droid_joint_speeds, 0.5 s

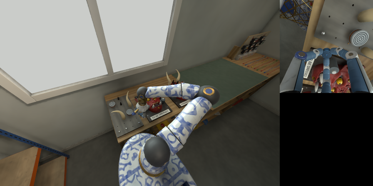R joints -93 -65 -90 137 -73 71 57, 352 -99 947, 1 0 -100, 98 -18 1, 23, tips 0 -19 146, 18 10 146, -16 9 146. Torso joints 587. Base. Camera 10 112 1612, 60 -34 -72, -49 -87 0

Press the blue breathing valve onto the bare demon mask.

[0.28, -0.08, 0.07, -0.49, 0.10, 0.26, -0.88, 0.94, 0.000, 0.000, 0.000, 0.000, 0.000, 0.000, 0.000, 0.000, 0.000, -0.001, 0.000, 0.000, 0.000]
